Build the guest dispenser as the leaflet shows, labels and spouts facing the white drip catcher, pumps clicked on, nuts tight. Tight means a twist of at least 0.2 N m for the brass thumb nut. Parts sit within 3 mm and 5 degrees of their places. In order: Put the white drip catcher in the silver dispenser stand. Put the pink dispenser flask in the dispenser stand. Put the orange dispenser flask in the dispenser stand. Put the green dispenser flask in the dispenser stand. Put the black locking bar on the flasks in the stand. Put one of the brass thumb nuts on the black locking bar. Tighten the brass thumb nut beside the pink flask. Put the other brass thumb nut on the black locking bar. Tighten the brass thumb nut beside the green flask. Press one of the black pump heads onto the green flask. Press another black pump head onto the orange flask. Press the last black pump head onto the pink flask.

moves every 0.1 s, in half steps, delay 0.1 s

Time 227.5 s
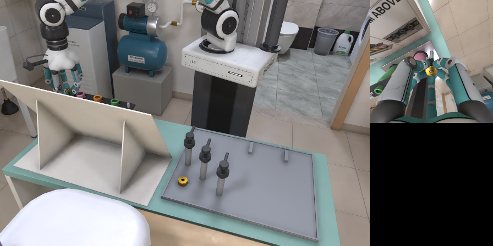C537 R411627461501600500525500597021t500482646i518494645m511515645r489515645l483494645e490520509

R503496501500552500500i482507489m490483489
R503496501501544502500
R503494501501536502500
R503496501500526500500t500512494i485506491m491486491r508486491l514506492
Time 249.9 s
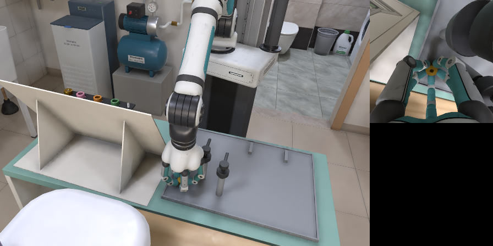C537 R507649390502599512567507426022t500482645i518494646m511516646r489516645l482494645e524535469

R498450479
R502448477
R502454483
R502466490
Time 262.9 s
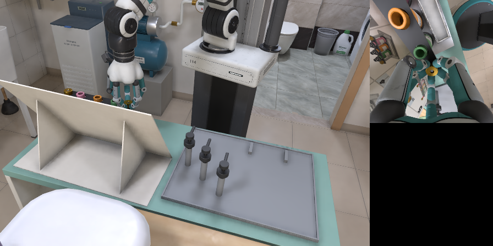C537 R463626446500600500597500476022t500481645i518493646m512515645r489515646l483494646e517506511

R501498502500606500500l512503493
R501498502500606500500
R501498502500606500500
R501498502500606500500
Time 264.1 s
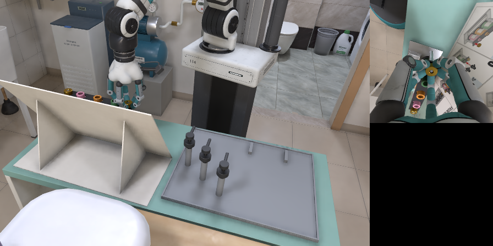C537 R463626446500600500416500446022t500481645i518494646m511515645r488515646l483494646e517506511

R500496500500606500500
R500496500498606501500
R500496500498606501500
R500496500498606501500
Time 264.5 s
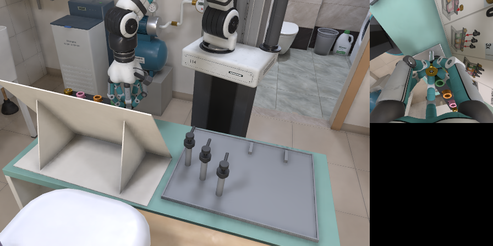C537 R463627446500600501402500521022t500481645i518494646m511516645r488515646l483494646e517506511

R500496500500606500500
R500496500500606500500
R500496500498602501500
R498496501498592501500i486504493m492490494r510490494
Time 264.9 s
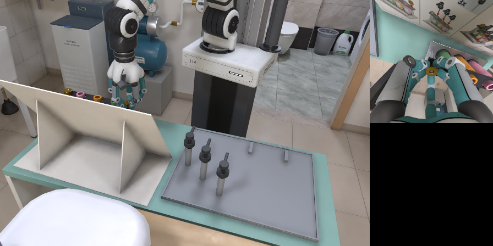C537 R463627446500600501445500583022t500482645i518494646m511516645r488515646l483494646e517507511

R498496501500576500500
R498496501500550500500
R498496501498526501500
hold
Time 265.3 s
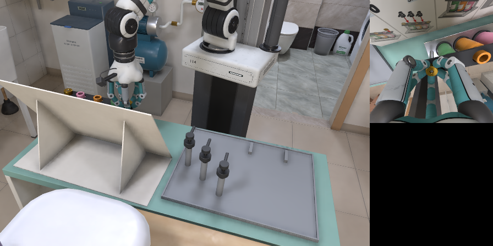C537 R463626446500600500499500600022t500482645i518494646m511516646r489515646l483494646e517506511

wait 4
Rt500503499i493502497m496495497r505495497l507502497
R498494501t500501500i499500500m500499500r500499500l501500500
Rt500499500i501500500m500501500r500501500l499500500
Rm500501500
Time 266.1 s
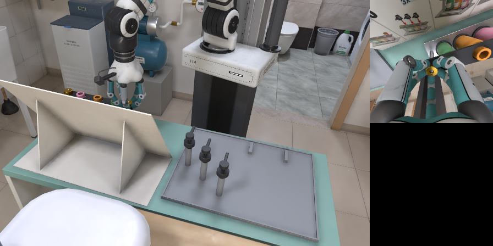C537 R463626446500600500501500600023t500481645i519494647m512516646r488516647l482494646e517506511

Rt500499499i501500499m500500499r500500499l500499499
Rt500498499m501500499r500500499l499499499
R501496502500500500500t500498500i502499500m501501499r500500499
R501494502500494500500t500500501r500500499
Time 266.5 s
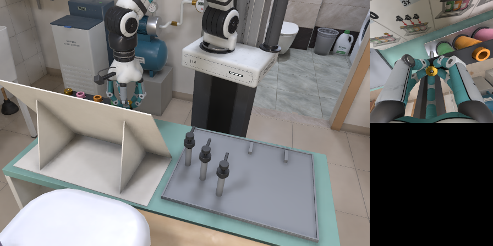C537 R463626446500600500501500600027t500479644i520493646m513518646r487518647l480494646e517506511

R499490503500464500500t500501500
R500488504500432500500t500501500
R500492504500410500500
R501496502500400500500t500499500i501500500r500501500l499500500
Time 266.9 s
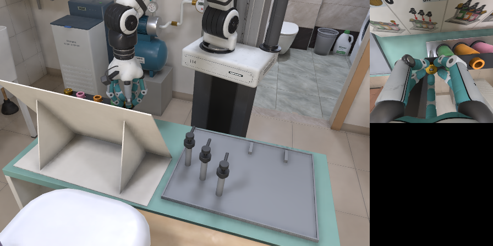C537 R463624446500600500468500595028t500480645i521493646m513519645r486518646l480493646e517506512

R501498502500396500500t500498501i502500500m500501501r499502500l497499501
R501498502500396500500t500497501m501501501
R500498504500394500500t500497501
R499498503500394500500t500498501
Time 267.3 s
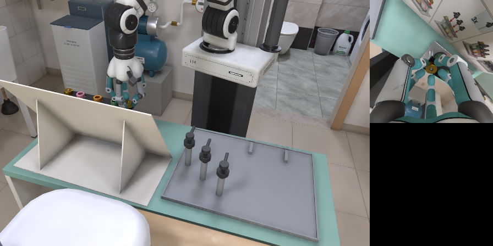C537 R463624446500600500411500546031t500477646i523493646m514519646r486519646l478493646e518506512

R499500503500396500500
R501500502500396500500
R502498504500394500500
R499498503500394500500
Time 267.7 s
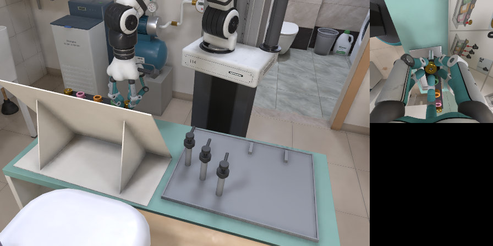C537 R463624446500600500404500471033t500476646i523493646m514519646r486520646l477493647e518506512

R499498503500396500500
R499498503500396500500
R499498503500394500500
R499498503500394500500
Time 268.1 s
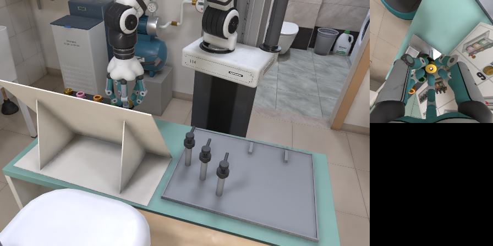C537 R463624446500600500452500412033t500476646i523493646m514519646r486520646l477493647e518506512

R501498502500394500500
R501498502500396500500
R499500503500396500500
R499500503500394500500
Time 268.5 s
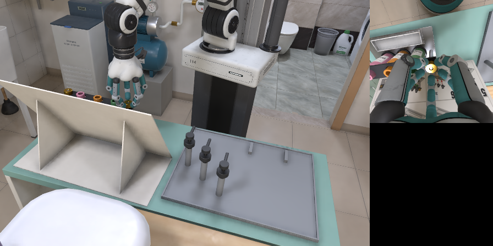C537 R463624446500600500527500404033t500476646i523493646m514519646r486520646l477493647e517506512

R499498503500394500500
R501498502498396501500
R501498502498396501500
R501498502500394500500
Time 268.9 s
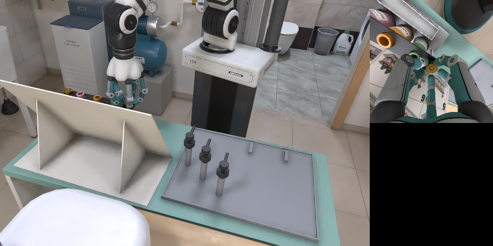C537 R463624446500600500586500450033t500476646i523493646m514519646r486520646l477493647e517506512

R499498503501396502500
R499502503500408500500
R501504502500424500500
R501504502500450500500
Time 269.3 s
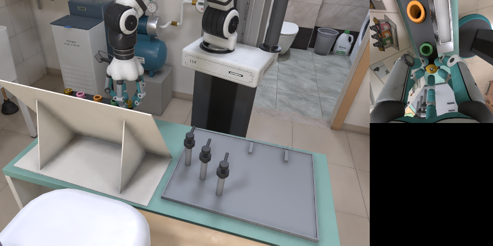C537 R463625446500600500598500518033t500476646i523493646m514519646r486520646l477493647e517506512

R501504502498476501500
R499502503498492501500
R499498503500498500500
hold
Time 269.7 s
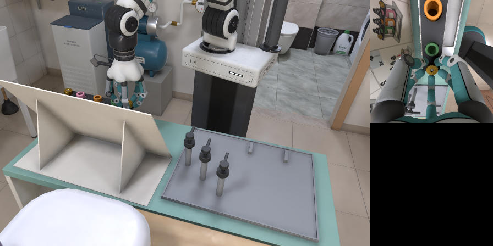C537 R463625446500600500594500535033t500476646i523493646m514519646r486520646l477493647e517506511

hold
hold
R500502504t500503500i497501500m498498500r502498500l503501500
R500504504t500505500i496501500m497497500r502497500l505502500
R500504504i496501500m497496500r502497500
